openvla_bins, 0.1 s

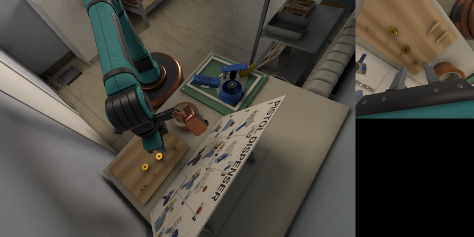R -54 80 570, 24 45 86, -26 -83 50, 44. Camera 605, -19 -46 -87

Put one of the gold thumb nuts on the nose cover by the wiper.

127 133 133 128 128 128 103
